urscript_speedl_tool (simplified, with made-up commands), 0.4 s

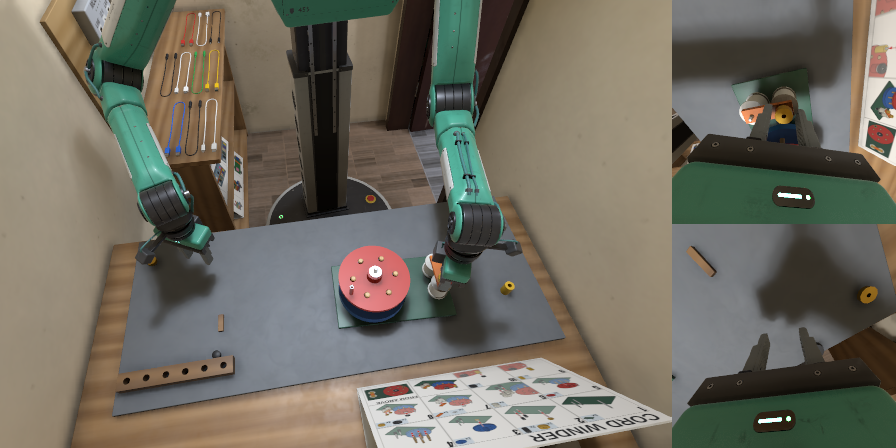R -328 771 423, 1 100 0, -95 1 31, 44. L 241 731 349, 0 100 0, -27 0 -96, 35. Base. Camera 851, 0 83 56, 100 0 0

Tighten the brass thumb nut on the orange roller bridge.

right: speedl(in_tool([0.000, 0.000, 0.000, 0.00, 0.00, 0.00]), a=5)
right: rq_move(153)
left: speedl(in_tool([0.000, 0.000, 0.000, 0.00, -0.01, -1.12]), a=5)
left: rq_move(204)
set_base([0.000, 0.000, 0.000])
